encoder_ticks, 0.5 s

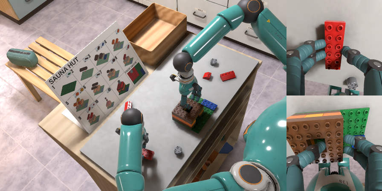R joints 146 42 -106 98 129 -74 161, 429 -4 943, -14 -3 -99, 2 -100 3, 32, tips 0 -24 145, 12 24 147, -12 25 146. L joints 116 87 -82 113 -77 86 -23, 473 281 916, 0 1 -100, 27 -96 -1, 26, tips 0 21 145, 12 -22 146, -12 -22 146. Torso joints 384. Base. Camera 46 583 1951, 45 -40 -80, -77 -63 -13
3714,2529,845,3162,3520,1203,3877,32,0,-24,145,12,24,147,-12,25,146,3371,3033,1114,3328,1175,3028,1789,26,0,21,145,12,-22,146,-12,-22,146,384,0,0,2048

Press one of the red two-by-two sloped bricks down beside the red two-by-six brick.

3687,2583,904,3104,3490,1097,3576,43,0,-31,145,12,30,147,-12,29,146,3440,2941,1125,3356,1213,3051,1876,11,0,-3,134,12,-4,140,-12,-2,139,382,0,0,2048
